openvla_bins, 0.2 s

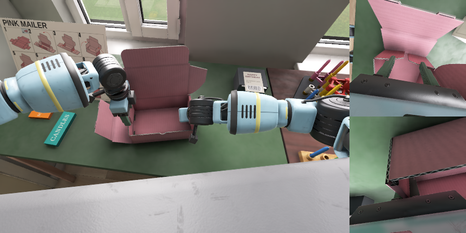R 66 -4 687, -5 3 100, -99 9 -5, 10. L -172 -9 624, 0 52 85, -7 -85 52, 65. Base. Head -6 58. Camera 605, 0 -54 -84

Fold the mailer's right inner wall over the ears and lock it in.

128 131 133 127 126 128 18 128 128 128 128 128 128 152 128 128 128 128 128
